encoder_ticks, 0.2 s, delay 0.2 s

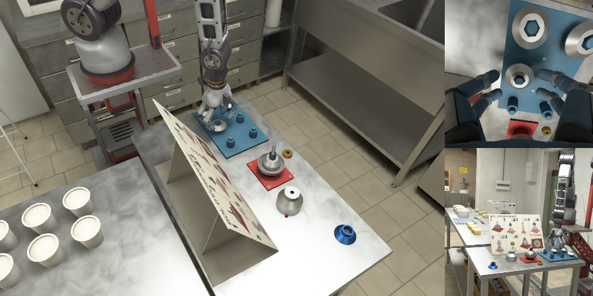R joints -43 40 135 -2 5 -58, 458 256 917, 0 0 -100, -24 97 0, 60, tips 19 -38 139, 18 38 139, -18 38 139, -18 -38 140. Torso joints 559. Base. Camera 1150 -108 1657, -58 32 -75, 49 87 -1
1555,2500,3589,2024,2101,1386,60,19,-38,139,18,38,139,-18,38,139,-18,-38,140,559,0,0,2048

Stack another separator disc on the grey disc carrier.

1555,2557,3576,1994,2055,1416,50,19,-35,134,18,30,130,-18,31,131,-18,-30,131,559,0,0,2048
